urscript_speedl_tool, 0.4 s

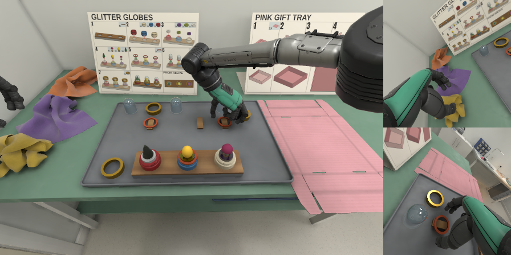R 116 377 396, 0 100 0, 97 0 -24, 67, tips 15 6 124, 24 88 126, 6 87 125, -9 40 66, -21 39 59. L -401 234 259, 0 100 0, 17 0 -98, 39, tips 15 -19 124, 24 -74 125, 6 -74 126, -10 -41 65, -21 -39 59. Base. Head 0 35. Camera 416, 0 74 68, 100 0 0

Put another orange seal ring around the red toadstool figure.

speedl(in_tool([-0.001, -0.002, 0.030, 0.00, 0.00, 0.00]), a=5) # right
rq_move(77) # right
set_thumb([0.000, 0.000, 0.000]) # right
set_index([0.000, 0.000, 0.000]) # right
set_middle([0.000, 0.000, 0.000]) # right
set_ring([0.000, 0.000, 0.000]) # right
set_little([0.000, 0.000, 0.000]) # right
speedl(in_tool([0.000, 0.000, 0.000, 0.00, 0.00, 0.00]), a=5) # left
rq_move(151) # left
set_thumb([0.000, 0.000, 0.000]) # left
set_index([0.000, 0.000, 0.000]) # left
set_middle([0.000, 0.000, 0.000]) # left
set_ring([0.000, 0.000, 0.000]) # left
set_little([0.000, 0.000, 0.000]) # left
set_base([0.000, 0.000, 0.000])
set_head([0.00, 0.00])
